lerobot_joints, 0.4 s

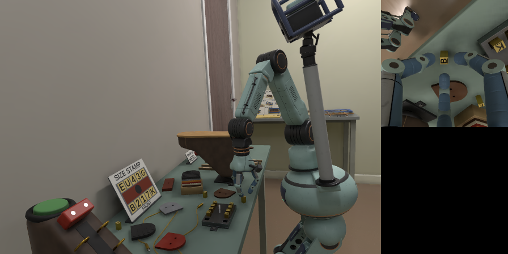R joints -56 17 117 -10 41 48, 227 347 49, 0 0 -100, 97 26 0, 32, tips 0 -24 146, 21 12 147, -21 12 146. Torso joints 276. Base. Camera 130 1334 485, 28 -95 -17, -96 -27 -8
{"j1.pos": -55.7, "j2.pos": 17.2, "j3.pos": 117.5, "j4.pos": -10.0, "j5.pos": 41.2, "j6.pos": 47.9, "grip.pos": 23, "thumb_x.pos": 0.0, "thumb_y.pos": -23.7, "thumb_z.pos": 146.1, "index_x.pos": 21.1, "index_y.pos": 12.1, "index_z.pos": 146.8, "middle_x.pos": -21.0, "middle_y.pos": 12.0, "middle_z.pos": 146.4, "t1.pos": 275.7, "forward.pos": 0.0, "left.pos": 0.0, "turn_left.pos": 0.0}

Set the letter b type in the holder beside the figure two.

{"j1.pos": -55.7, "j2.pos": 18.9, "j3.pos": 118.3, "j4.pos": -10.6, "j5.pos": 38.7, "j6.pos": 48.2, "grip.pos": 16, "thumb_x.pos": 0.0, "thumb_y.pos": -19.7, "thumb_z.pos": 147.1, "index_x.pos": 16.1, "index_y.pos": 9.1, "index_z.pos": 146.8, "middle_x.pos": -17.0, "middle_y.pos": 10.0, "middle_z.pos": 146.4, "t1.pos": 275.7, "forward.pos": -0.1, "left.pos": 0.0, "turn_left.pos": 0.0}
